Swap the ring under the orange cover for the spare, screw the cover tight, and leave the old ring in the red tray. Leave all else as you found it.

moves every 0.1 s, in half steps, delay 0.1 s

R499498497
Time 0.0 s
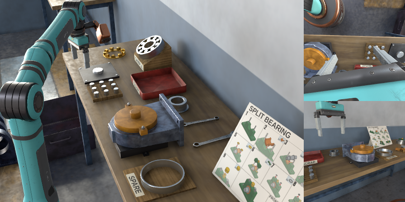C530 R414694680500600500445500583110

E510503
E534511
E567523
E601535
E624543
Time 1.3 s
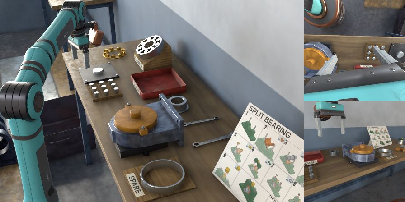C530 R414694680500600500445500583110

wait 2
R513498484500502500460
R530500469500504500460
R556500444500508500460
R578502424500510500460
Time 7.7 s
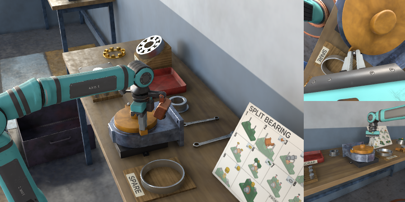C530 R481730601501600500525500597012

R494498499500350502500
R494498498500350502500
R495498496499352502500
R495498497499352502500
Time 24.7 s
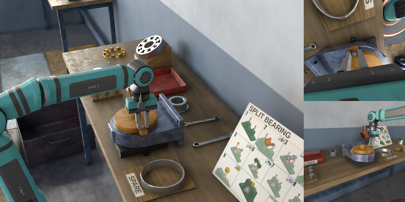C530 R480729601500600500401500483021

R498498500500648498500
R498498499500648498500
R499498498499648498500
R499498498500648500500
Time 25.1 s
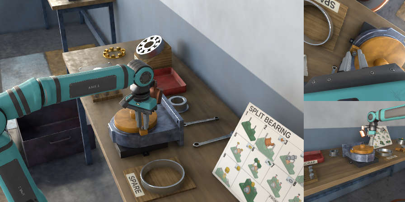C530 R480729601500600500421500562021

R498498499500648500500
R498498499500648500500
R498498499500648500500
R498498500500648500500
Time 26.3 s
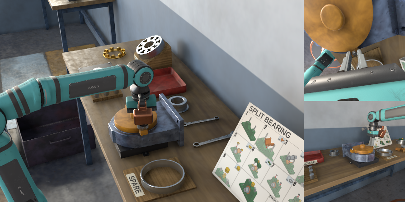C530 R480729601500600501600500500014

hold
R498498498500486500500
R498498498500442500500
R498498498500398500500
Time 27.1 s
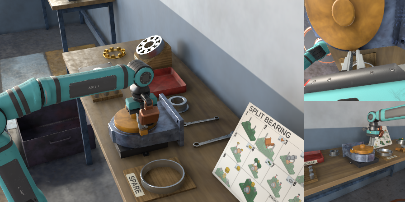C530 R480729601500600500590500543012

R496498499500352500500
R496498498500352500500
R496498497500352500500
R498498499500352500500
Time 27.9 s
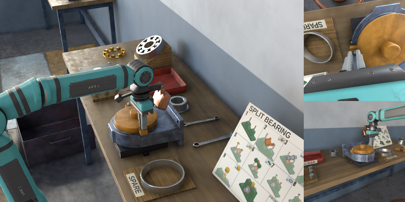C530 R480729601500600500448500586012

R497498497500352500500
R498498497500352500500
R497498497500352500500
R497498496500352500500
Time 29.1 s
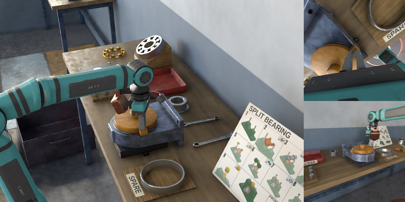C530 R480728601500600501500501400012

hold
hold
hold
hold
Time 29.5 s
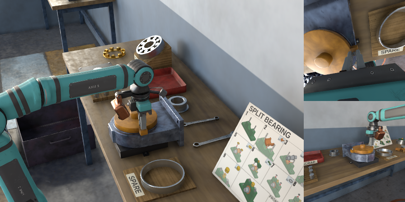C530 R480728601499600500531501405012

R499498497498500499510
R499498497500500500509
hold
R498498499501528498500
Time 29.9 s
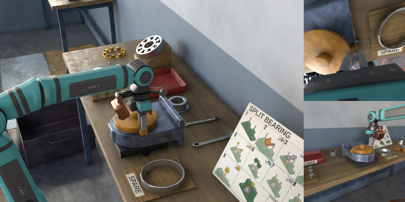C530 R480728601500600500532500405022

R498498499500574500500
R498498499500616500500
R498498500500638500500
R498498498500646500500
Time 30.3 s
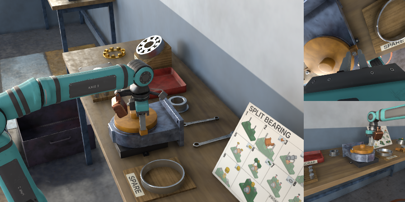C530 R480728601500600500502500400021

R498498498500646500500
R499498498500648500500
R499498498500648500500
R499498499500648500500
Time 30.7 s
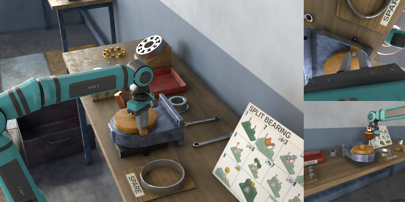C530 R480728601500600500421500438021

R498498499500648500500
R498498499500648500500
R498498500500648500500
R498498500500648500500
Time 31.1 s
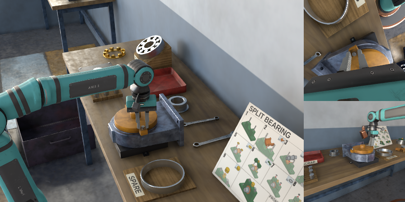C530 R480728601500600500400499506021

R498498499499648498500
R497498499499648498500
R499498498499648498500
R498498499500648500500
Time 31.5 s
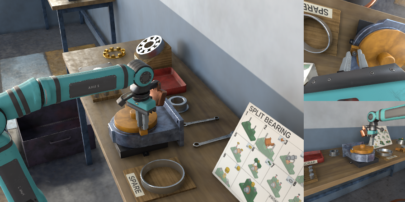C530 R480728601500600500437500578021

R498498499500648500500
R498498499500648500500
R498498500500648500500
R498498500500648500500
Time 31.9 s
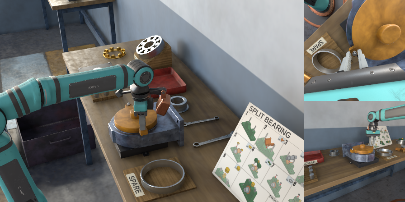C530 R480728601500600500525500597021

R497498499500648500500
R499498498500648500500
R499498499500648500500
R500498500499648502500
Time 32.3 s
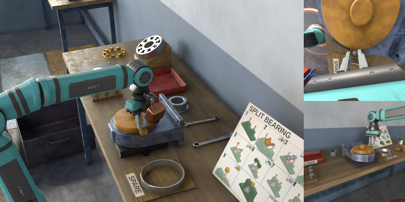C530 R480728601500600501589500546021

R498498499499626502479
R498498500500584500500
hold
hold
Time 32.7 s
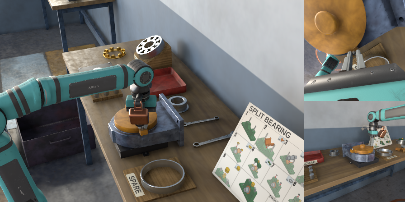C530 R480728601500600500599500486013

R498498498500482500500
R498498498500436500500
R498498498500392500500
R498498498500366500500
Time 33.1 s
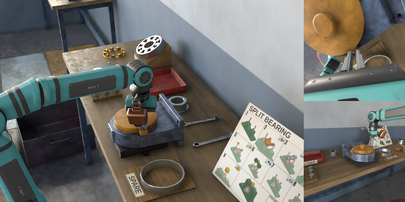C530 R480728601500600501600500491012

R498496500500356500500
R498496499500352500500
R496496498500352500500
R497496498500352500500
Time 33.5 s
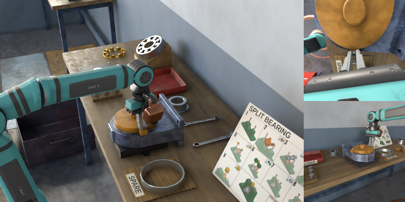C530 R480728601500600500578500562012

R496496498500352500500
R496496497500352500500
R498496499500352500500
R496496498500352500500
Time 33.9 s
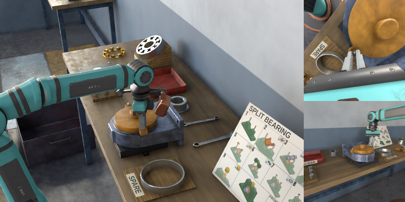C530 R480728601500600500497500600012

R496496497500352500500
R497496497500352500500
R497496498500352500500
R497496497500352500500
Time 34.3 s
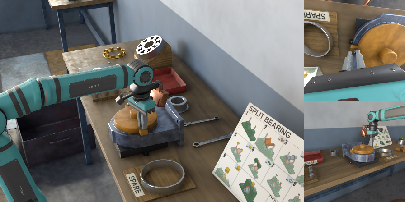C530 R480728601500600500424500565012

R498496497500352500500
R497496497500352500500
R497496496500352500500
R498496496500352500500
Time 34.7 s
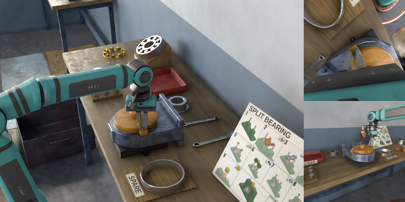C530 R480728602500600500400500499012

R498496498500352500500
R497496497498354499500
R498496496498354499500
R497494497500354500500
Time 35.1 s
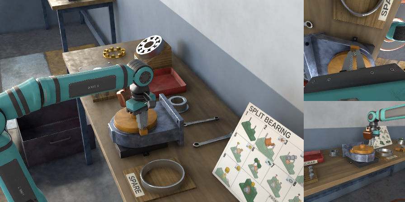C530 R480728601500600501433501426012

R499494498498354501500
R499494498498362501500
R500496498498400500500
R498498498500444500500
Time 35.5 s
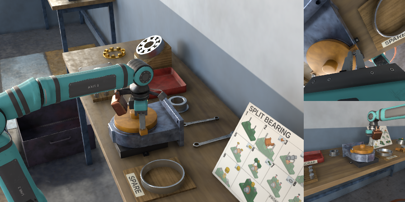C530 R480728601500600500508500400012

R498498500
hold
hold
hold
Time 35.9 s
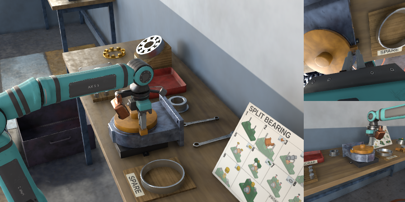C530 R480728601500600500532500405012

R502484501500534500500
R507474504500568500500
R521474513500604500500
R536482523500624500500
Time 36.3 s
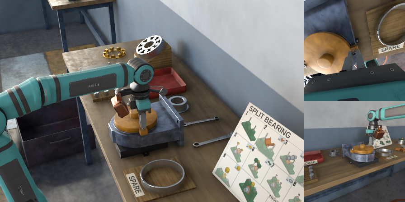C530 R481725602500600500511500401012

R547492532500634500500
R554496537500640500500
R554498538499640498500
R555498538499640498500
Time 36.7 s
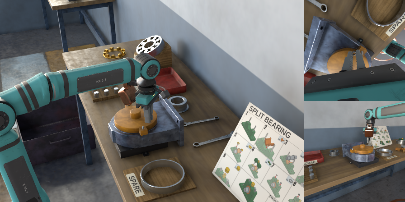C530 R487724606499600500449500414012

R555498537501640499500
R554502535501638498500
R547520531501622498500
R537538524500598500500
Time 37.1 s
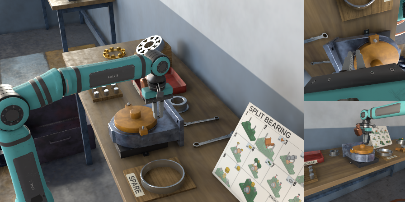C530 R497724612500600500403500475012

R523550516500562500500
R510552507
R502542502
R498528498
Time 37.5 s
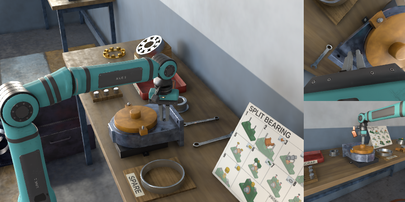C530 R502731616499600500402499519012

R498514498
hold
hold
R498500500500500500512
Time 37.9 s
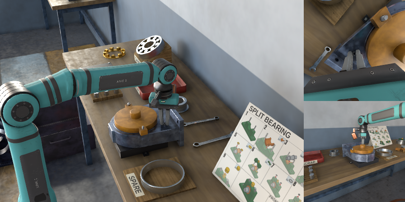C530 R502735616500600500402500520012

hold
hold
hold
R500494498500504498500
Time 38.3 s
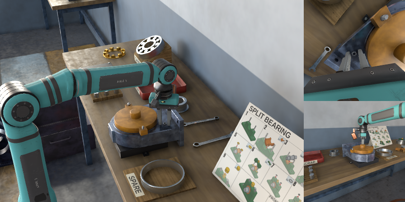C530 R502735616499600500402499520024

R500478498500528498500
R498456498500558500500
R496434501500594500500
R491424505500618500500
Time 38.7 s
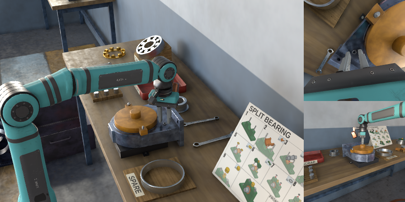C530 R502730616500600500410500544024

R479432517500632500500
R464450529500634500503
R449470540500632500500
R440486547500628500500
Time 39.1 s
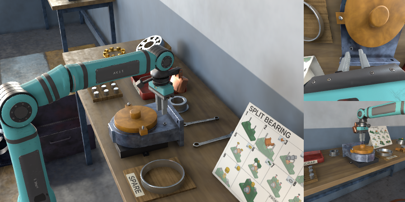C530 R498721619500600500455500589027

R434494553500626500500
R432498556500626500500
R431498556500626500500
R432498555500626500500
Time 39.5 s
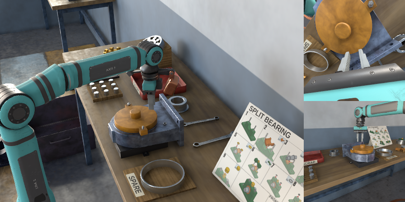C530 R487721628500600500532500595027

R432498555500624500500
R432498556500624500500
R433498557501626502500
R433500556502626501500
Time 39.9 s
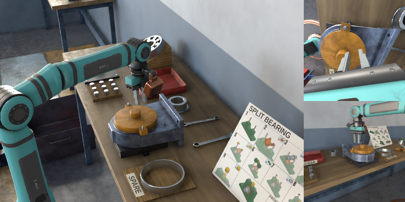C530 R476721638501600500586500552027

R432502555502626501500
R438510549500612500500
R454530536500582500500
R473544521500550502500
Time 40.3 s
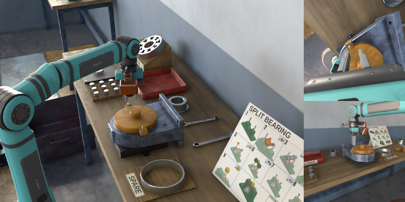C530 R467722645501600500600499496027

R489546507
R494534501
hold
hold
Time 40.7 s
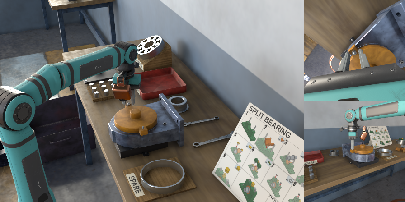C530 R465729647500600500598500480027

hold
hold
R500500498
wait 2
R498498498500500500473
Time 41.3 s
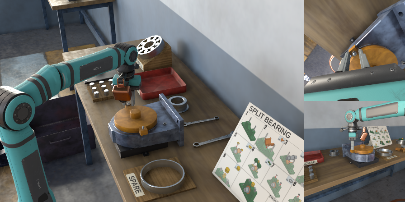C530 R465729647500600500598500481027

R498498498
hold
hold
R498498498500494500500
R498498498502454500500
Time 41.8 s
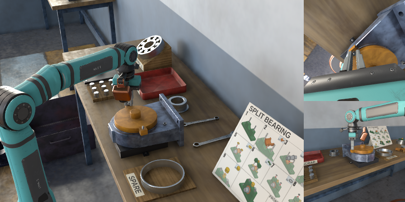C530 R465730647500600500598500481012

R498498498502410500500
R498498498502374500500
R498498498500358500500
R498498500500352500500
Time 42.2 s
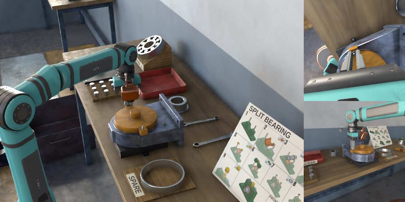C530 R464729647500600500596500528012

R498498499500352500500
R498498499500352500500
R499498499500352500500
R499498498502352499500
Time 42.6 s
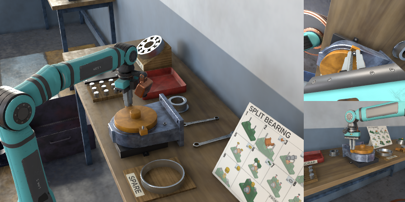C530 R464729647500600500544500590012

R499498498502352499500
R498498498502352500500
R498498500502352500500
R498498499500352500500
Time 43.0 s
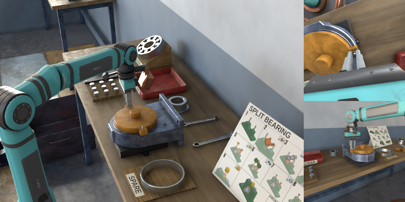C530 R464729647500600500454500589012

R498498499500352500500
R498498499500352500500
R499498498501352502500
R497498499501352502500
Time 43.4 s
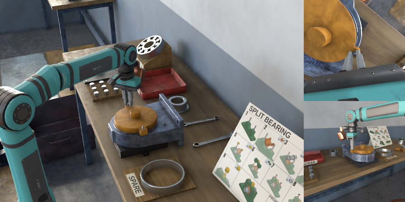C530 R465729647500600500407501535012

R498498501501352502500
R498498500500352500500
R498498500500352500500
R498498499500352500500
